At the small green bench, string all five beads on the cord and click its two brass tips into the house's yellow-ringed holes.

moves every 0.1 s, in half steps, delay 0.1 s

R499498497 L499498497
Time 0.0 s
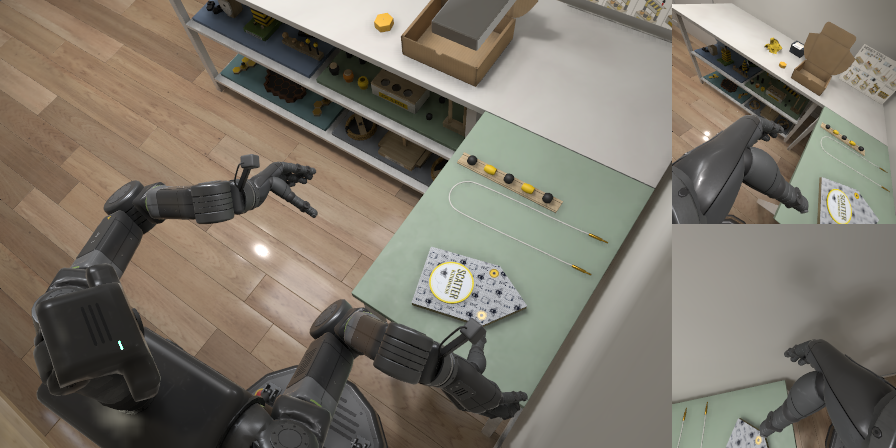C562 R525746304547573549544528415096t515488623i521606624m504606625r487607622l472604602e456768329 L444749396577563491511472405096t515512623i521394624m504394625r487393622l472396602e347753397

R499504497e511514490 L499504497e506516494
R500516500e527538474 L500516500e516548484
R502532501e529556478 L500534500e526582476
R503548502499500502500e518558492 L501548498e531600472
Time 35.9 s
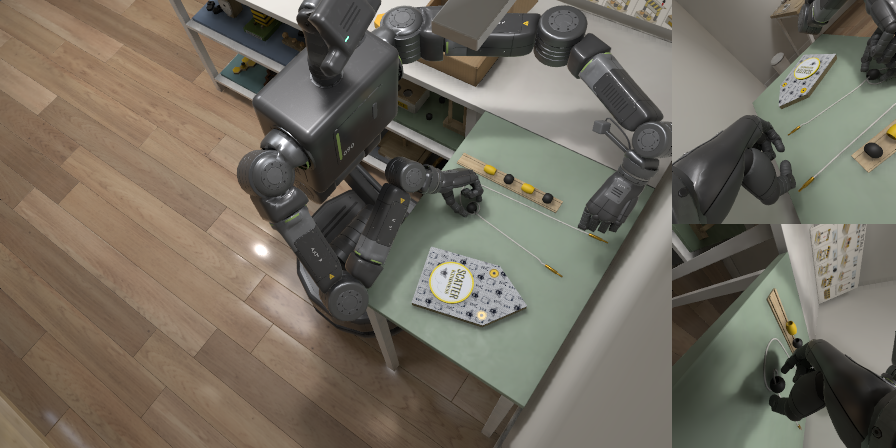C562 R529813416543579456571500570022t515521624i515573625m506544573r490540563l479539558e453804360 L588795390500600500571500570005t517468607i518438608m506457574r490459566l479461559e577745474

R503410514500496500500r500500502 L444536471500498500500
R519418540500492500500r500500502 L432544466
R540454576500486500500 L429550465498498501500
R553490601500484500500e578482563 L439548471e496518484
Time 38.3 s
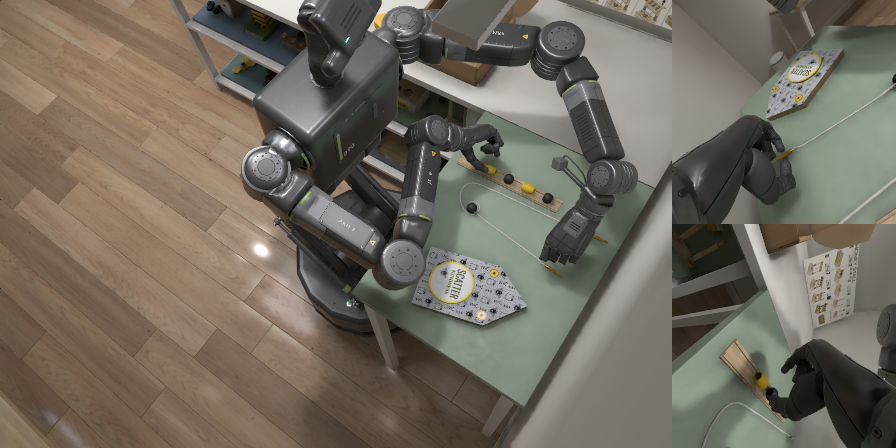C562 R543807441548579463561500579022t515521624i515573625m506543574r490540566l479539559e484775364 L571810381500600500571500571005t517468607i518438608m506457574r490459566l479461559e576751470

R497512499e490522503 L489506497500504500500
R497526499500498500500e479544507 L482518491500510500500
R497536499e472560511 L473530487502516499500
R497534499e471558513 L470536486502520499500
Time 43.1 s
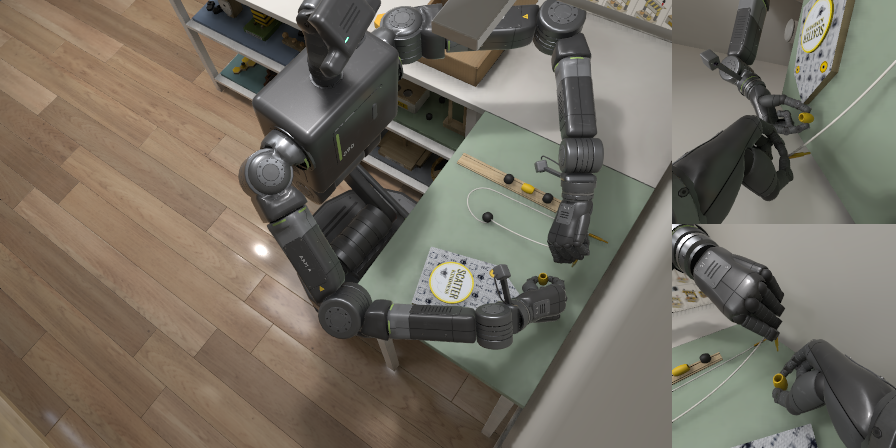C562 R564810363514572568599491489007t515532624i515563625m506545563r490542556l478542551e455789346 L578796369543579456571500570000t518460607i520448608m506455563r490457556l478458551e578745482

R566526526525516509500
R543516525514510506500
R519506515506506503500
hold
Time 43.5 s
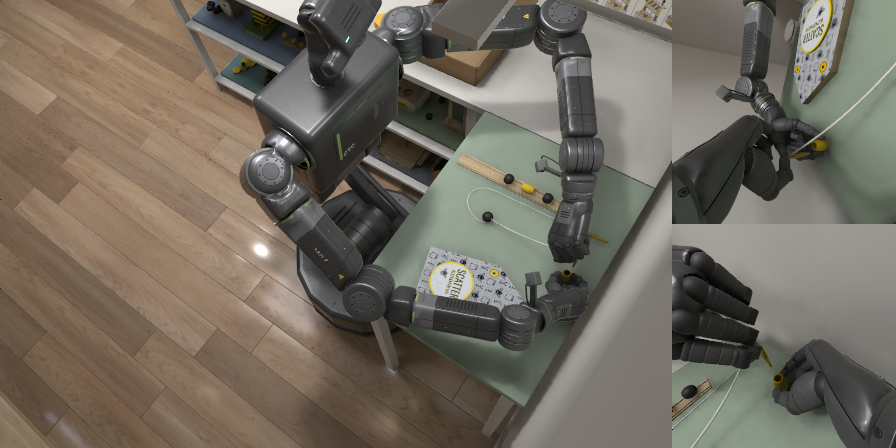C562 R576815367517561578598500479007t515532624i515563625m506545563r490542556l478542551e468788355 L578796370543579456572500570000t518460607i520448608m506455563r490457556l478458551e578745482

hold
hold
R498498501
hold
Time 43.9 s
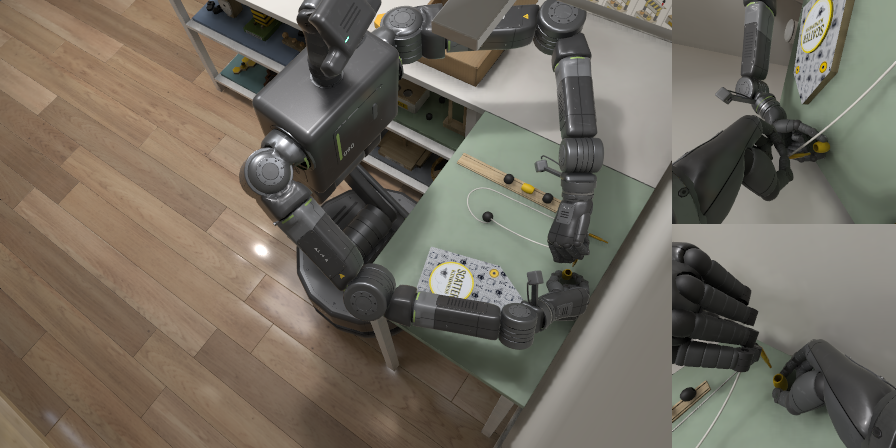C562 R576815367517561577598500478007t515532624i515563625m506545563r490542556l478542551e468788355 L578796370543579456572500570000t518460607i520448608m506455563r490457556l478458551e578745482

hold
hold
L494500497
L490502494
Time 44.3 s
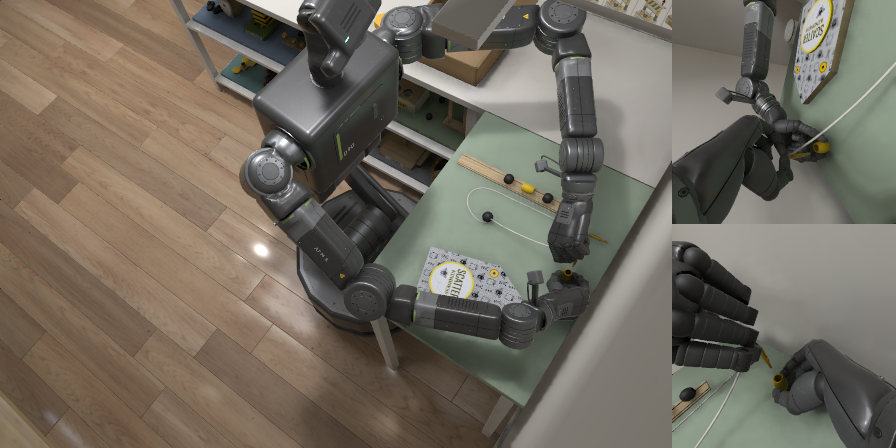C562 R576815367517561577598500478007t515532624i515563625m506545563r490542556l478542551e468788355 L578796370543579456572500570000t518460607i520448608m506455563r490457556l478458551e578745482

L489508492
L490510494
L491512496
L494512497
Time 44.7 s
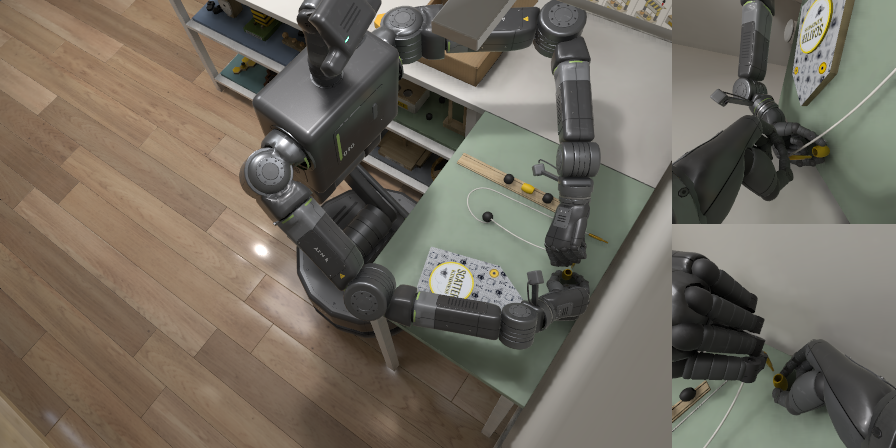C562 R576815367517561577598500478007t515532624i515563625m506545563r490542556l478542551e468788355 L577798368543579456572500570000t518460607i520448608m506455563r490457556l478458551e578745481

L495514498
L497514499
L498518501
L498524501
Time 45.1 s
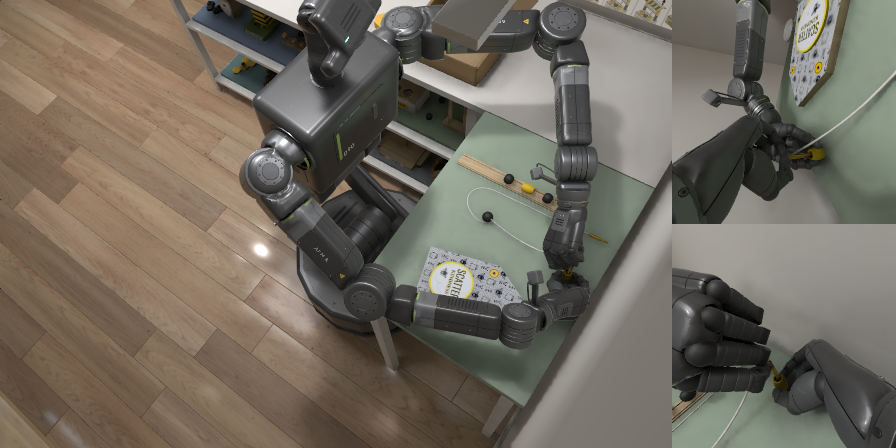C562 R576815367517561577598500478007t515532624i515563625m506545563r490542556l478542551e468788355 L576802368543579456572500570000t518460607i520448608m506455563r490457556l478458551e578747480

L498530501
L497530499
L497526499
L496518502
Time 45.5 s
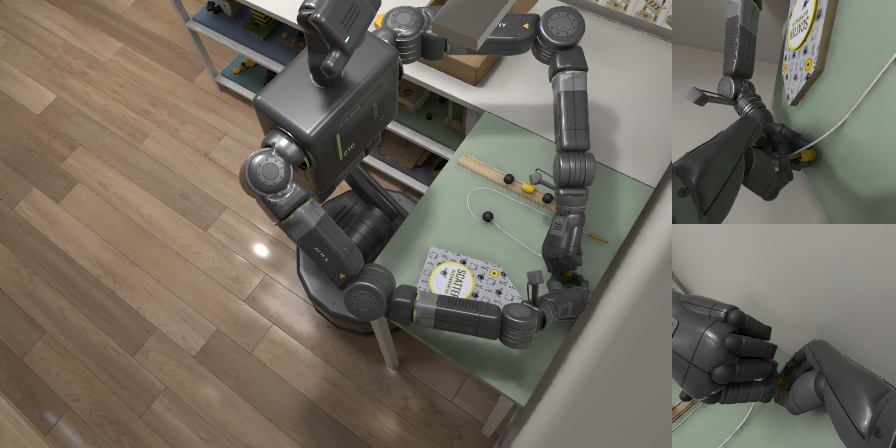C562 R576815367517561577598500478007t515532624i515563625m506545563r490542556l478542551e468788355 L576808368543579456572500570000t518460607i520448608m506455563r490457556l478458551e578750479

L498508501499500498500
L498502501
hold
hold
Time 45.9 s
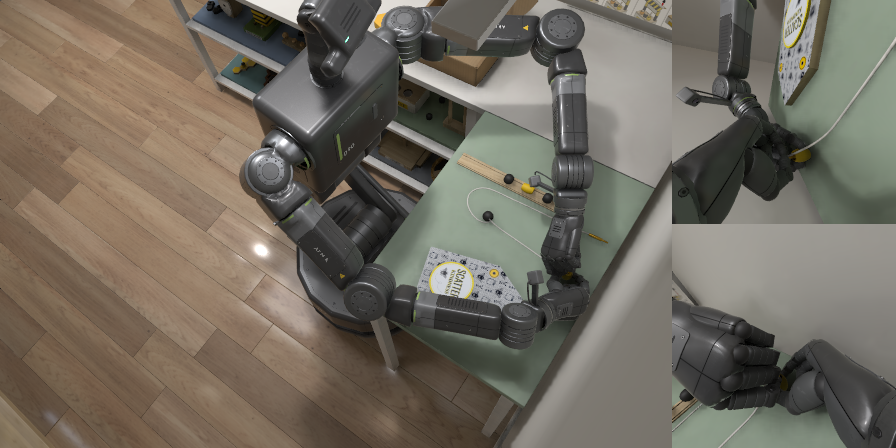C562 R576815367517561577598500478007t515532624i515563625m506545563r490542556l478542551e468788355 L577809368543579456572500570000t518460607i520448608m507455563r490457556l478458551e578751480

hold
Li500505497
Lt500498498i500501499m500501503r500501502l501501502
Lt500504499i499494500m500502507r500501503l501503504
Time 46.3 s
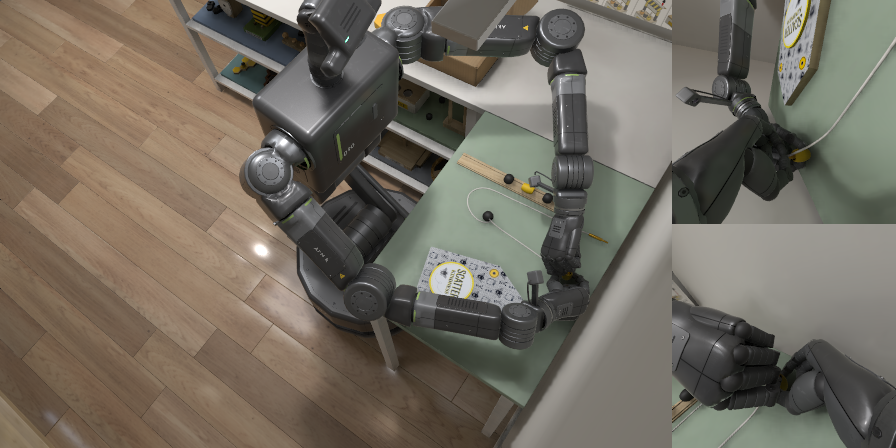C562 R576815367517561577598500478007t515532624i515563625m506545563r490542556l478542551e468788355 L577809368543579456572500570000t518460607i519448608m507455563r490457556l478458551e578751480

Lt500508500i499491500m500501509r500501506l501502507
Li499491500r500501504
Lt500505500i499495500m500499504l500500504
Lr500500502
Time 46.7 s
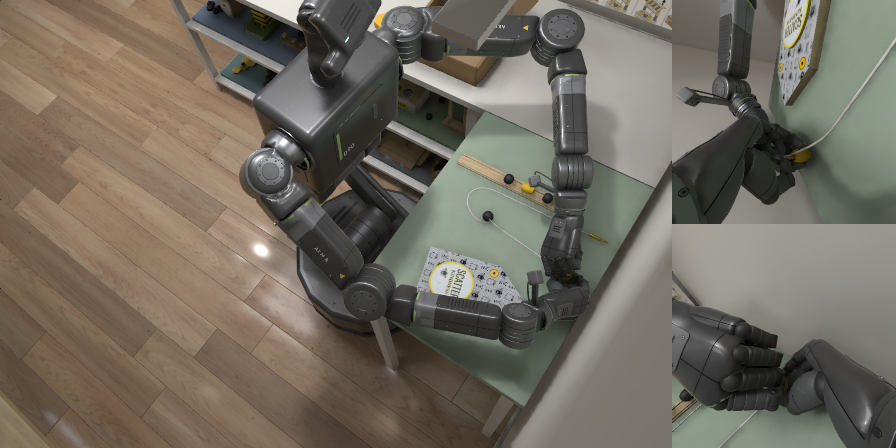C562 R576815367517561577598500478007t515532624i515563625m506545563r490542556l478542551e468788355 L577809368543579456572500570004t518467607i518439608m507456572r490459562l479461558e578751480

Lm500500502r500500502
L500492504501500502500r500500502l500500501
L507476514505500504500r500500502e502484508
R496496502498498496500 L519458526512500510500
R496494505493494490500 L528450540522500520500r500501501
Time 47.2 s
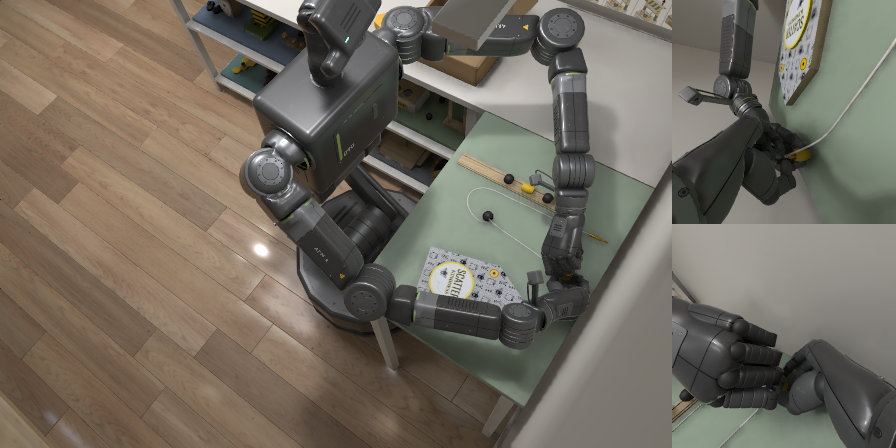C562 R576815367517561577598500478007t515532624i515563625m506545563r490542556l478542551e468788355 L577808369542580457572500570006t518468606i518438608m507456574r490459564l478461559e578750480

R494492506485488485500 L534450547529500530500r500501501
R493490508475480479500 L539454552535500536500
R490488510469474476500 L538460550538500537500
R487486514463472472500 L537468548538500537500
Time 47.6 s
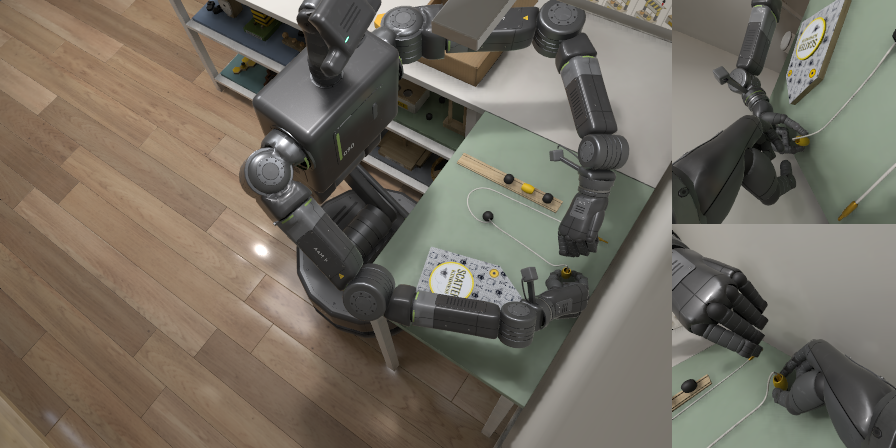C562 R575814368517566573598490486007t515532624i515563625m506545563r490542556l478542551e468789355 L583799378528592472571500570006t518468606i518438608m507456574r490460566l478461560e578746482

R484486517458470472500e489498488 L532474544536500533500
R483486520456470473500 L530480539531500529500
R482484521455472474500 L520484530524500524500
R482486521454474477500 L511490517514500513500
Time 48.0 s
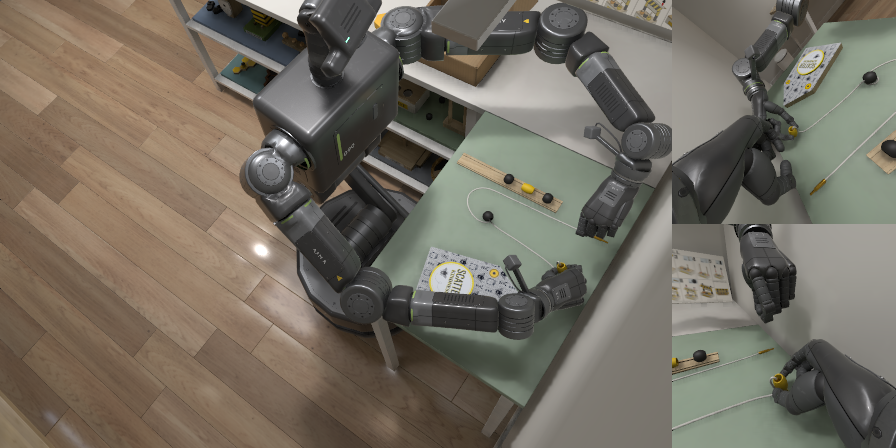C562 R573813370518581556595472510007t515532624i515563625m506545563r490542556l478542551e466789353 L590795387506600494572500570006t518468606i518438608m507456574r490460566l478461560e578745476

R479488525452476478500 L501496506
R477490526451476481500
R475492529449478482500
R473496530448480482500
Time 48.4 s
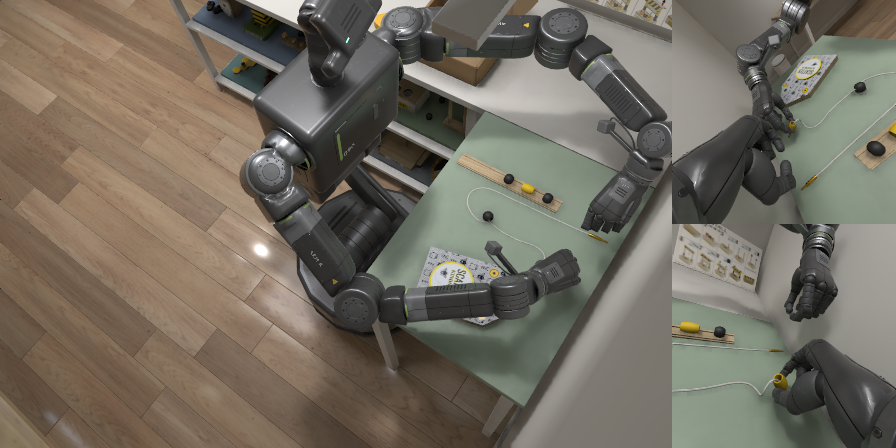C562 R569811374524593528586466539007t515532624i515563625m506545563r490542556l478542551e461789350 L591794390499600500572501570006t518468606i518438608m507456574r490460566l478461560e577744473

R472498533446482483500
R468502537447484485500
R463506545445486486500
R449512557443488487500
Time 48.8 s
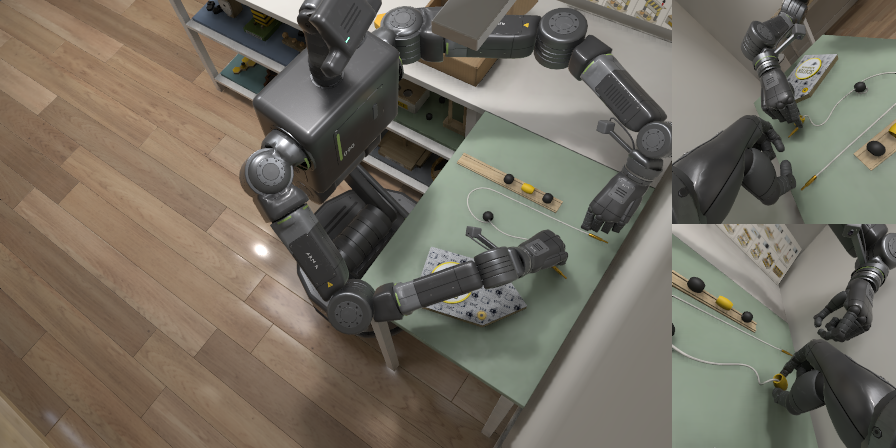C562 R564812379533594498577475559007t515532624i515563625m506545563r490542556l478542551e457789347 L591794390500600500572500570006t518468606i518438608m507456574r490460566l478461560e577744473

R435516573444492489500
R416518590451494490500
R408518599459496490500
R408516596468498492500
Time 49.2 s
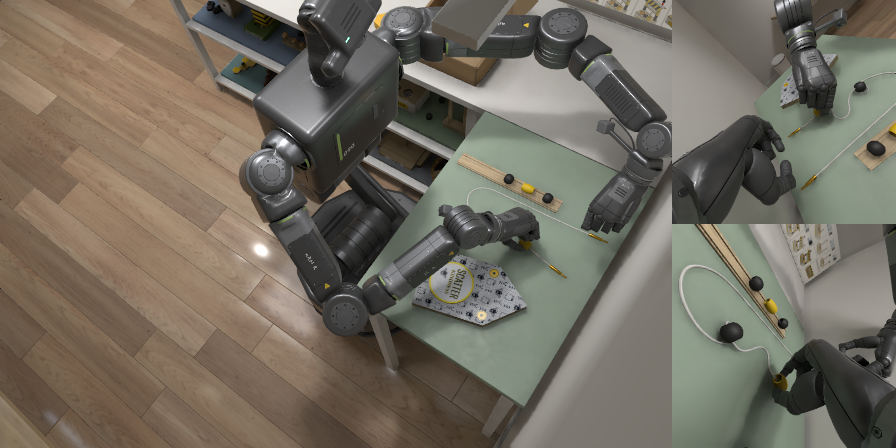C562 R554814391540587470572490568007t515532624i515563625m506545563r490542556l478542551e454792348 L591794390500600500572500570006t518468606i518438608m507456574r490460566l478461560e577744473

R419512586477500494500
R436508563
R455504544
R475500522498500501500
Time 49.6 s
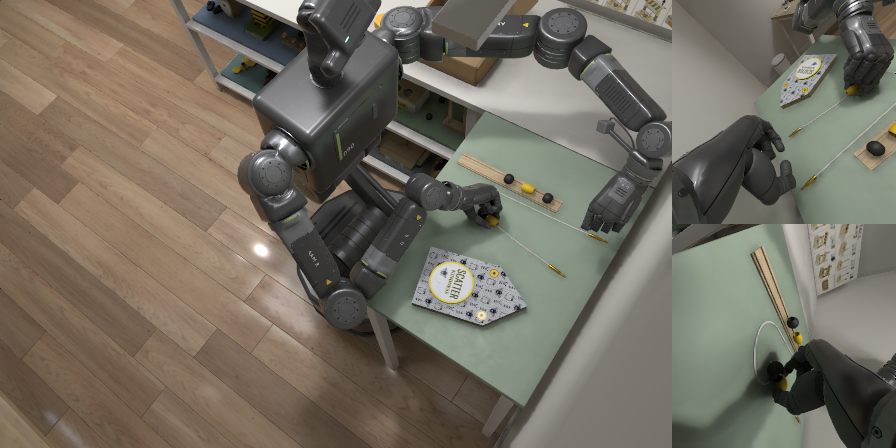C562 R538817407543579457571499570007t515532624i515563625m506545563r490542556l478542551e452800354 L591794390500600500572500570006t518468606i518438608m507456574r490460566l478461560e577744473

hold
hold
hold
hold
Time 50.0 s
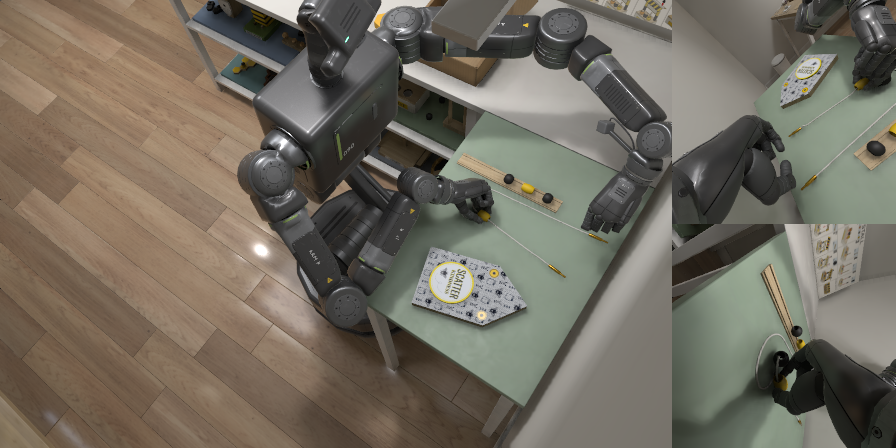C562 R536817410543579456572500570007t515532624i515563625m506545563r490542556l478542551e452802356 L591794390500600500572500570006t518468606i518438608m507456574r490460566l478461560e577744473

hold
hold
hold
hold
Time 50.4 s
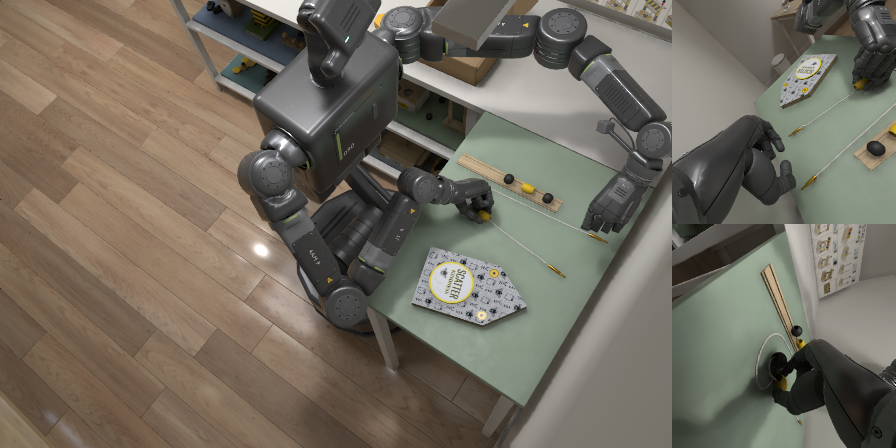C562 R536817409543579456572500570007t515532624i515563625m506545563r490542556l478542551e452802356 L591794390500600500572500570006t518468606i518438608m507456574r490460566l478461560e577744473

hold
hold
hold
hold
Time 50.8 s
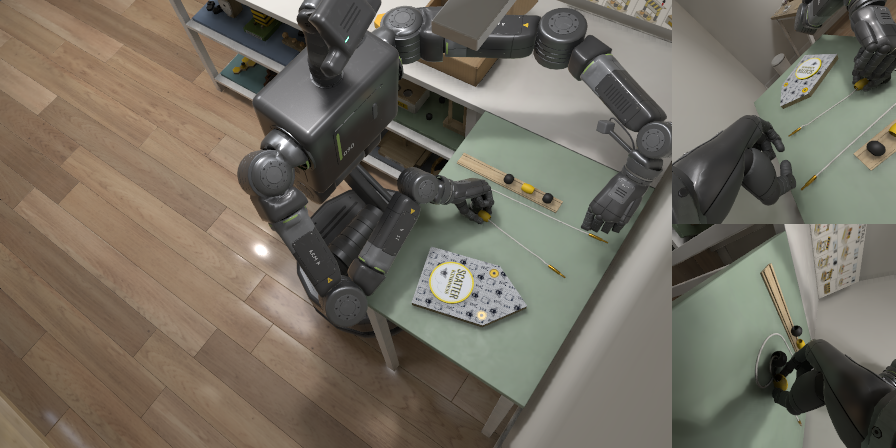C562 R536817409543579456572500570007t515532624i515563625m506545563r490542556l478542551e452802356 L591794390500600500572500570006t518468606i518438608m507456574r490460566l478461560e577744473

Rr500501500
Rt500504499i500496499
Rt500499500i500501500r500499500
Rr500499500
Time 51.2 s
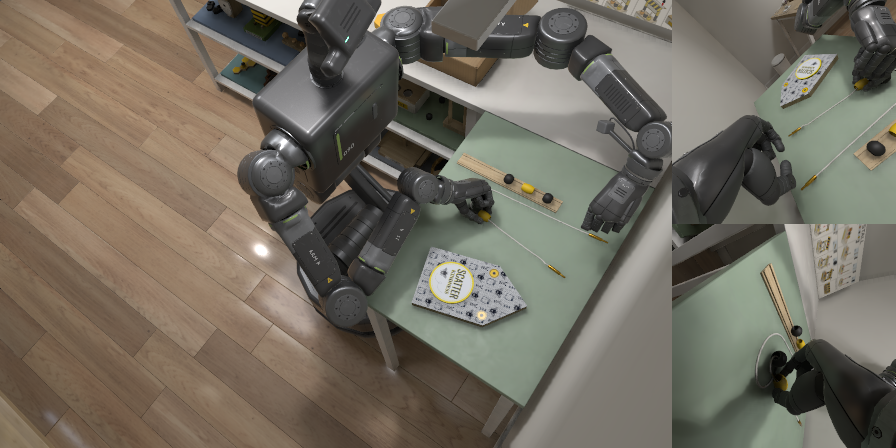C562 R536817409543579456572500570007t515532624i515563625m506545563r490543556l478542551e452802356 L591794390500600500572500570006t518468606i518438608m507456574r490460566l478461560e577744473

Rt500498500i500502500
Rt500498500i500502500
Rt500497500i500503500
Rt500492500i500506500m500501503r500498502l500500503
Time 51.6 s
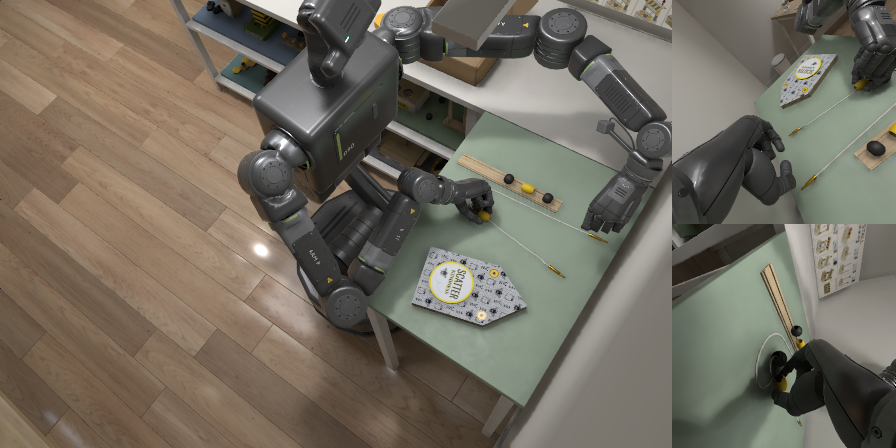C562 R536817409543579456572500570011t515529624i515566625m506545563r490542556l478542551e452802356 L591794390500600500572500570006t518468606i518438608m507456574r490460566l478461560e577744473

Rm500500506r500499506l500499503
Ri500504500r500499506l501498506
Rm500500506l500499503
Rm500499503r500500502l501498503
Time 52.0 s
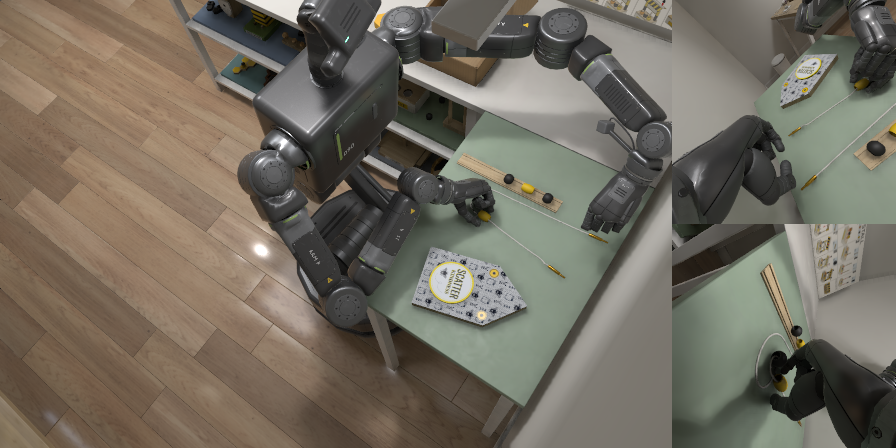C562 R536817409543579456572500570021t515522624i515572625m506545569r490540562l478540555e452802356 L591794390500600500572500570006t518468606i518438608m507456574r490460566l478461560e577744473

Rm500500502r500500502l501499503
R498484501499500498500m500500502r500500502 L489502497e501494497
R498460501r500500502 L476510490
R500430504499498498500r500500502l500500501e539470493 L460524480
